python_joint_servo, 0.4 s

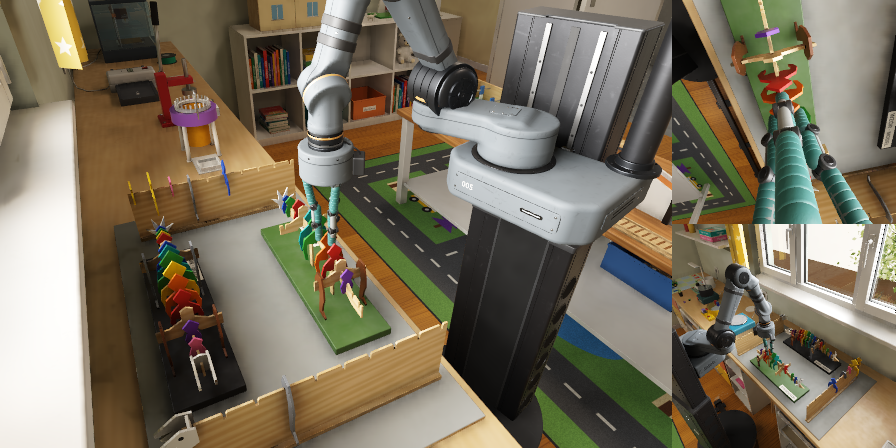R joints 73 -62 25 137 -5 21 -122, 357 -198 175, -1 0 -100, 96 28 -1, 20. Torso joints 797. Base. Camera 832 391 710, -53 -63 -56, -76 65 0
arm.servo_j([1.276, -1.087, 0.433, 2.393, -0.094, 0.372, -2.136])
arm.gripper.move(0.020)
torso.move(0.797)
base.move(0.000, 0.000, 0.000)

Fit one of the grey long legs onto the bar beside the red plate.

arm.servo_j([1.204, -1.057, 0.308, 2.338, -0.148, 0.582, -2.112])
